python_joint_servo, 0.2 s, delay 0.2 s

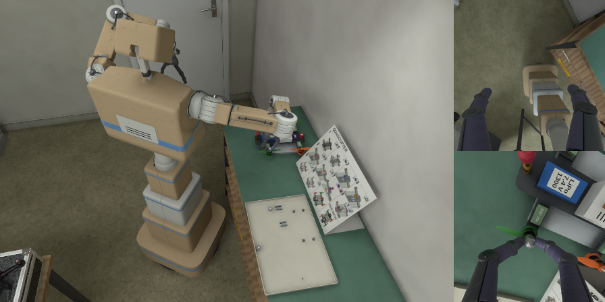R joints 57 77 -74 106 -76 -12 157, 278 -478 79, 0 0 -100, 76 -65 0, 14, tips 0 -15 146, 0 15 146. L joints 125 12 -117 100 -65 30 -94, 383 144 280, 0 0 -100, 0 -100 0, 126, tips 0 75 146, 0 -74 147. Torso joints 620. Base. Camera -794 -727 1293, 60 28 -75, 41 -91 -1
right.servo_j([0.987, 1.345, -1.289, 1.852, -1.323, -0.205, 2.737])
right.gripper.move(0.014)
right.move_thumb(0.000, -0.015, 0.146)
right.move_index(0.000, 0.015, 0.146)
left.servo_j([2.176, 0.217, -2.048, 1.752, -1.136, 0.515, -1.634])
left.gripper.move(0.126)
left.move_thumb(0.000, 0.075, 0.146)
left.move_index(0.000, -0.074, 0.147)
torso.move(0.620)
base.move(0.000, 0.000, 0.000)

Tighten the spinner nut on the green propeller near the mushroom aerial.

right.servo_j([0.979, 1.346, -1.269, 1.851, -1.336, -0.198, 2.898])
right.gripper.move(0.021)
right.move_thumb(0.000, -0.020, 0.146)
right.move_index(0.000, 0.019, 0.146)
